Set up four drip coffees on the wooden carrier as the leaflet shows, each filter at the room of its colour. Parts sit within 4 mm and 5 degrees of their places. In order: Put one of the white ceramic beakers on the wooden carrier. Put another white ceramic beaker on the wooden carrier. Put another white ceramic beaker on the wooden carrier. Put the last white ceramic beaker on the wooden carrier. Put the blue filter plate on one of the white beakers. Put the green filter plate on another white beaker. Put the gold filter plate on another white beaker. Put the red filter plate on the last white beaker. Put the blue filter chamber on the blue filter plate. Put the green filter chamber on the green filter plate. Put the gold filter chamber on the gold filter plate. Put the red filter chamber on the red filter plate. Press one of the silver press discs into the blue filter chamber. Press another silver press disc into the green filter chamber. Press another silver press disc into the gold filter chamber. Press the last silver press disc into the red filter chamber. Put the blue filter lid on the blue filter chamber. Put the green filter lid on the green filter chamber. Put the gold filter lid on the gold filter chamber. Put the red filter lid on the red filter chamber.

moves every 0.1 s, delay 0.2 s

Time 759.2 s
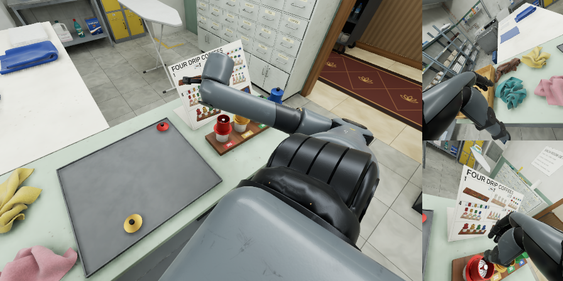C551 R505612387501600504506496600027t517525624i525569625m506569625r487541566e583586319 L359573195500600500589500455096t517513622i529394623m506393625r482393621e430579132 E448550

R461509465500487500500e488504509
R462510464499487501500e487505508
R464512462499487501500e486506507
R465512461500487501500
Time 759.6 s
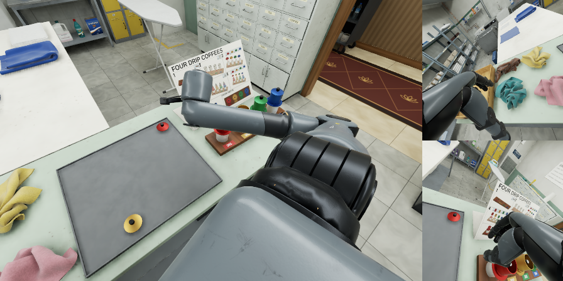C551 R487615372500600504487496599027t517525624i525569625m506569625r487541566e578586324 L359573195500600500589500455096t517513622i529394623m506393625r482393621e430579132 E448550

R467512459500487501500
R469513458499487500500
R471513458499487500500
R472514457500488501500
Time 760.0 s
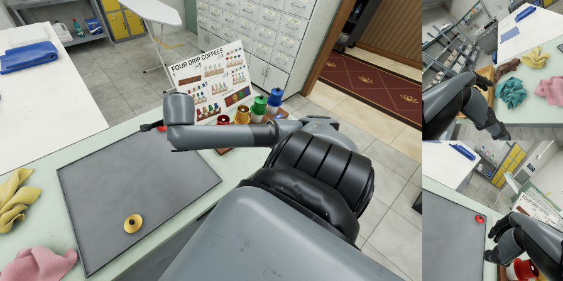C551 R472621355499600504468496595027t517525624i525569625m506569625r487541566e571590327 L359573195500600500589500455096t517513622i529394623m506393625r482393621e430579131 E448550

R474515456500489501500
R476515455499489500500e478514499
R478516455499489500500e478514497
R479516454499490501500e478516494
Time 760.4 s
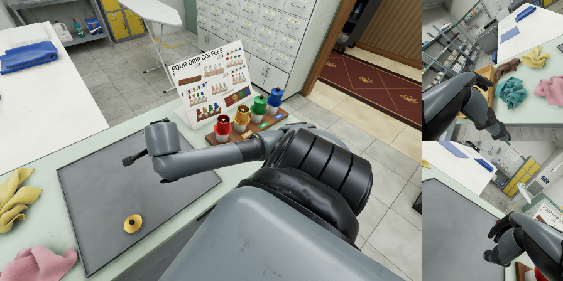C551 R460627336498600504451496587027t517525624i525569625m506569625r487541566e561596327 L359573195500600500589500455096t517513622i529394623m506393625r482393621e430579131 E448550

R480517453499491501500
R481517453500492500500
R481518454500492500500
R482519456499493500500
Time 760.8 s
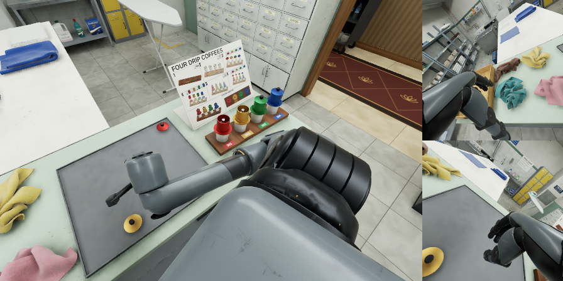C551 R450634315498600503439496579027t517525624i525569625m506569625r487541566e551603325 L359573195500600500589500455096t517513622i529394623m506393625r482393621e430578131 E448550

R486519463499495500500e481511488
R490517473500496500500
R494514486
R498510496
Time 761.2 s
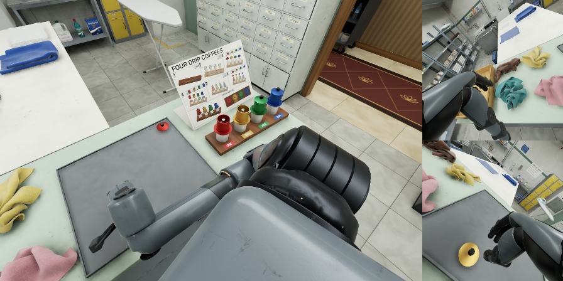C551 R443643297498600503431496572027t517525624i525569625m506569625r487541566e540610319 L359573195500600500589500455096t517513622i529394623m506393625r482393621e430579132 E448550

R500506500
hold
hold
hold
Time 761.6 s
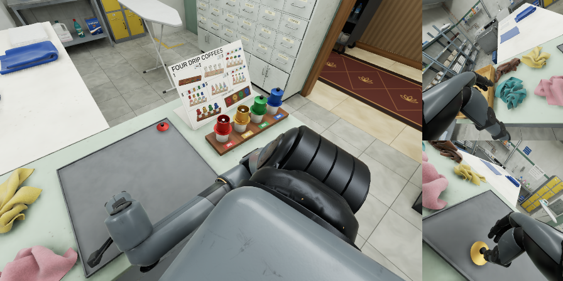C551 R441648293498600503430496571027t517525624i525569625m506569625r487541566e539612317 L359573195500600500589500455096t517513622i529394623m506393625r482393621e430579132 E448550

R501507499
R502513498
R501515499
R500514500t500503500i500496500m500497500
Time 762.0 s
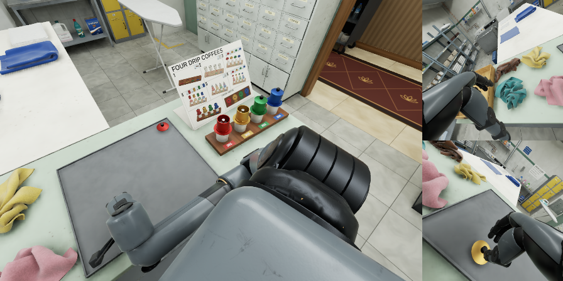C551 R442650293498600503430496571027t517525624i525569625m506569625r487541566e539612317 L359573195500600500589500455096t517513622i529394623m506393625r482393621e430579132 E448550

R500511500t500505499i500497499m500498499
R500508500t501509498i500496499m500496499r500500498
R500506500t500501500i500499500m500498500r500500501
R500504500r500500501
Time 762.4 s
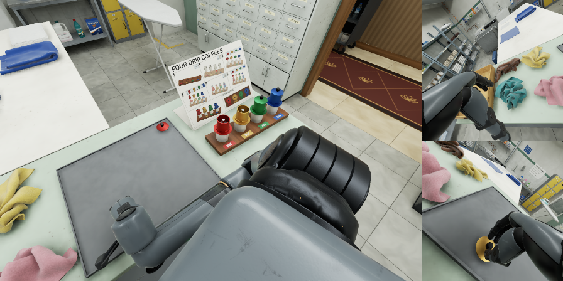C551 R442655293498600503430496571021t517529623i525566624m506566624r487541566e540612316 L359573195500600500589500455096t517513622i529394623m506393625r482393621e430579132 E448550

hold
hold
Rt500503500i500497500m500497500
Rt500505500i499495500m500495500
Rt500505500i499495500m500495500
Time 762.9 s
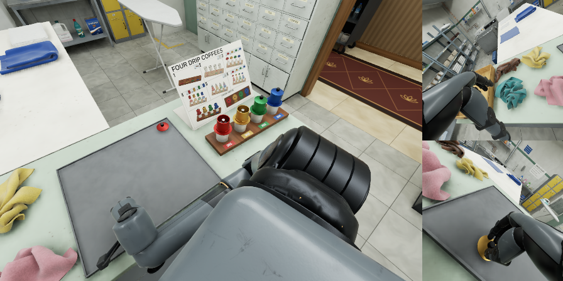C551 R442657293498600503430496571020t517529624i525565625m506565625r487541567e541613315 L359573195500600500589500455096t517513622i529394623m506393625r482393621e430579132 E448550

Rt500505500i499494500m500495500
Rt500505500i499494500m500495500
Rt500501500i500498500m500499500
Rt501506498i500497498m500498498r500500499
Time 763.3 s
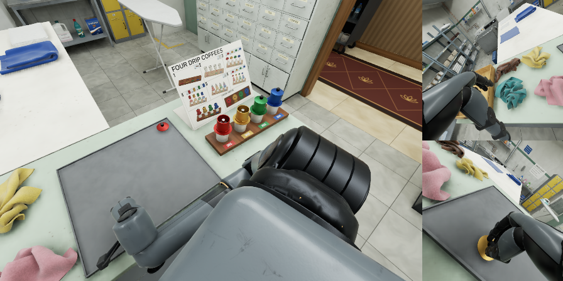C551 R442657293498600503430496571010t517533624i525560625m506559625r487541567e541613315 L359573195500600500589500455096t517513622i529394623m506393625r482393621e430579132 E448550

Rt501510496i500496497m500496497r500500497
Rt502513495i500494497m500495497
Rt501512496r500500497
Rm500495498r500500497
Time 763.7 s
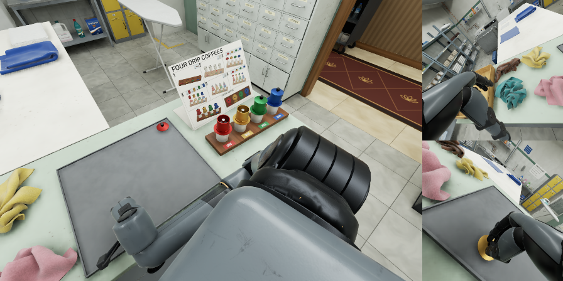C551 R442657293498600503430496571008t517535623i525559624m506559624r487541565e541613315 L359573195500600500589500455096t517513622i529394623m506393625r482393621e430579132 E448550

Rr500500497
Rr500500497
hold
R500496500r500500497
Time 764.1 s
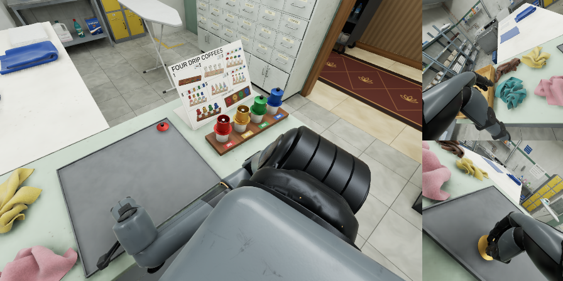C551 R442657293498600503430496571007t516535623i525559624m506558624r487541561e541613315 L359573195500600500589500455096t517513622i529394623m506393625r482393621e430579132 E448550

R501491501e500498504
R504487506500501500500e502496507
R507484513500503500500r500501498
R512481523500506500500
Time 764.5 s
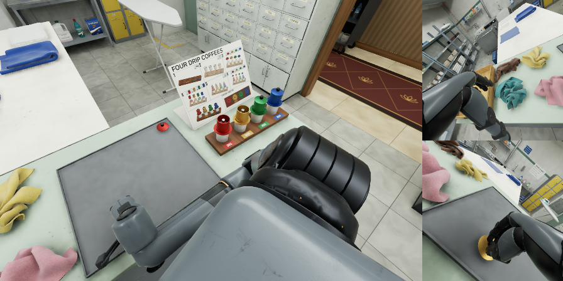C551 R442654293498600503430496571007t516535623i525559624m506558624r487541558e540612316 L359573195500600500589500455096t517513622i529394623m506393625r482393621e430579132 E448550

R516479532500508500500
R520478539500510500500r500501499e521487512
R522477542500512500500e522485512
R523477544500514500500e521486509
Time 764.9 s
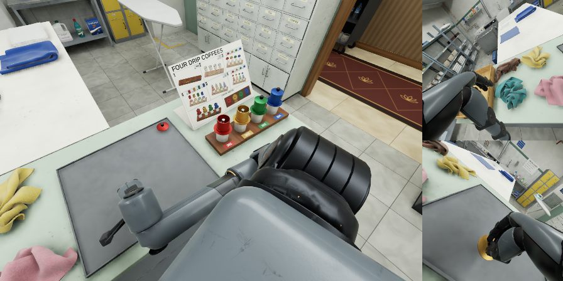C551 R448645304498600503437496578007t516535623i525559624m506558624r487542557e546609319 L359573195500600500589500455096t517513622i529394623m506393625r482393621e430579132 E448550

R523478544500515500500e519487507
R525479544500516499500e518488505
R526479543500517499500e518488504
R528480543501517500500e518488502
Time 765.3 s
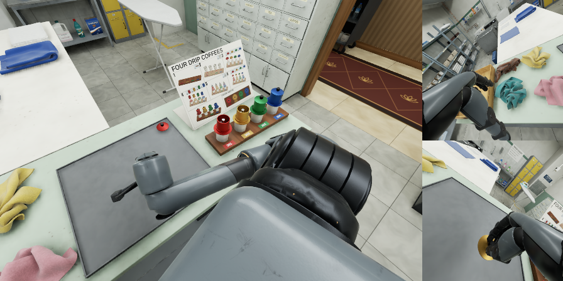C551 R458635324498600503455497589007t516535623i525559624m506558624r486542556e555603324 L359573195500600500589500455096t517513622i529394623m506393625r482393621e430579132 E448550

R529481542501517500500e518489501
R531483542500517499500e518489500
R532483541500516499500
R534484540501515499500
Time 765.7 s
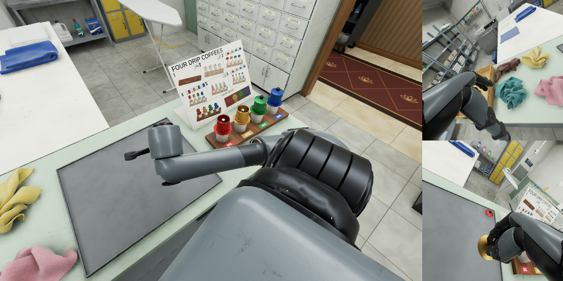C551 R470627342498600503479497598007t516535623i525559624m506558624r486542556e564597325 L359573195500600500589500455096t517513622i529394623m506393625r482393621e430579132 E448550

R536486539501514500500
R538487538500513500500e521490493
R539488537500512499500e520489493
R540489536501510499500
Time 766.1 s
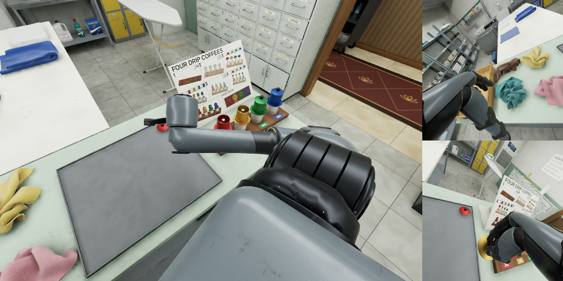C551 R485620360499600503501497600007t516535623i525559624m506558624r486542556e572594322 L359573195500600500589500455096t517513622i529394623m506393625r482393621e430579132 E448550

R541491534501509499500
R544493532500508499500
R545493531500507500500
R546494531501506500500e517494486
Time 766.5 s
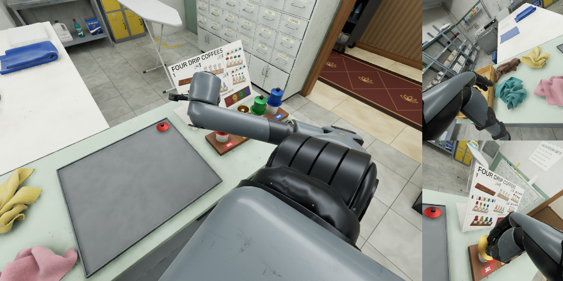C551 R503615375500600503516497599007t516535623i525559624m506558624r486542556e581590318 L359573195500600500589500455096t517513622i529394623m506393625r482393621e430579131 E448550

R546496530501505499500e515493487
R546497529501504499500e512495487
R545499527501504500500e510497488
R538503523500503500500e507498491
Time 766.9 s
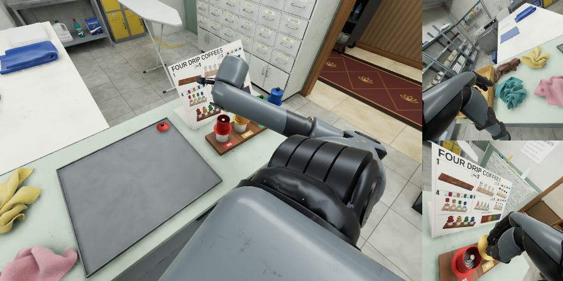C551 R523613389500600503524497597007t516535623i525559624m506559624r486542556e588588311 L359573195500600500589500455096t517513622i529394623m506393625r482393621e430579132 E448550

R528507518500502499500e504499494
R515511510e502501495
R504514503501501500500e501503496
R500512499
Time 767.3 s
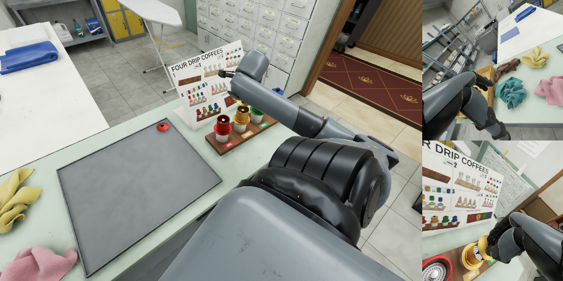C551 R538615398501600503528497596007t516535623i525559624m506559624r486542556e591587307 L359573195500600500589500455096t517513622i529394623m506393625r482393621e430579132 E448550

R500507499
R500503500
hold
hold
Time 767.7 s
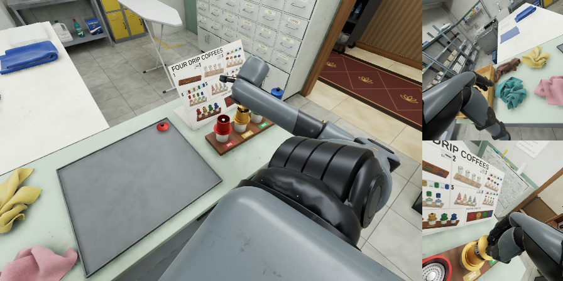C551 R538619398501600503528497596007t516535623i525559624m506559624r486542556e591588306 L359573195500600500589500455096t517513622i529394623m506393625r482393621e430579132 E448550

hold
R499505499
R499509500
R499508500
R500506500
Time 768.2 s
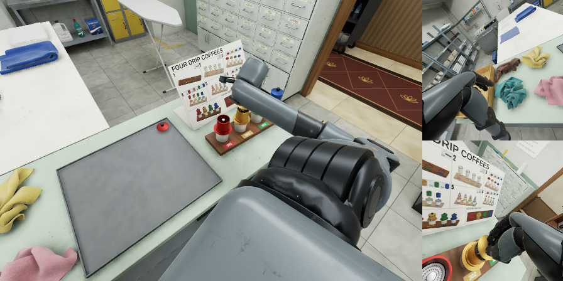C551 R538620398501600503528497596007t516535623i525559624m506559624r486542556e591588306 L359573195500600500589500455096t517513622i529394623m506393625r482393621e430579132 E448550

R500506500
R500505500
R500503500
R500502500
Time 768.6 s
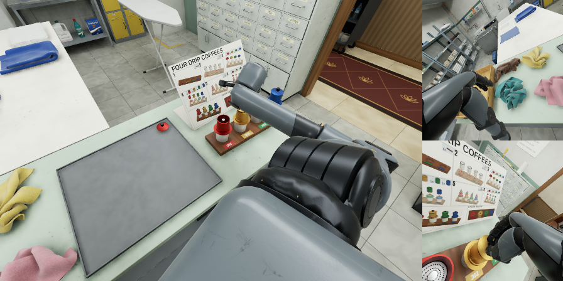C551 R538623398501600503528497596007t516535623i525559624m506559624r486542556e591589305 L359573195500600500589500455096t517513622i529394623m506393625r482393621e430579131 E448550

R500502500
hold
R500501500
hold
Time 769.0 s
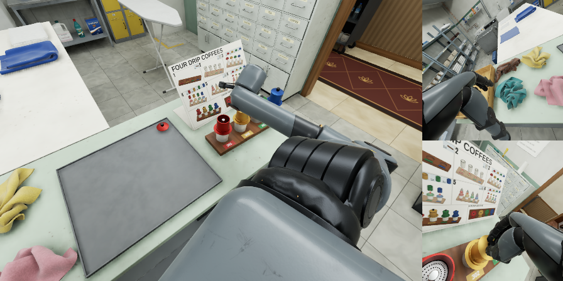C551 R538625398501600503528497596007t516535623i525559624m506558624r486542556e591590305 L359573195500600500589500455096t517513622i529394623m506393625r482393621e430579132 E448550

hold
R500500500t501506498i500497499m500497499
Rt500499500i500499500m500499500
Ri500501500m500501500
Rt500499500i500502500m500502500
Rt500498500i500503500m500503500
Rt500497500i500503500m500503500
Rt500494500i500505500m500506500r500499504
Rt500496500r500498506
Rm500503500r500497507
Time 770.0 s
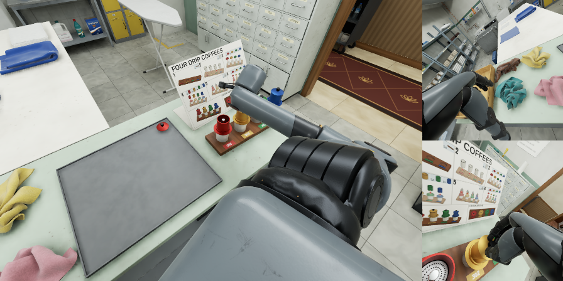C551 R538625398501600503528497596015t516531623i525562624m506562624r486542556e591590305 L359573195500600500589500455096t517513622i529394623m506393625r482393621e430579132 E448550

R500498500r500499506
R500494500r500500504
R500488500t500497500i500503500m500502500r500501503
R498480499500499500500
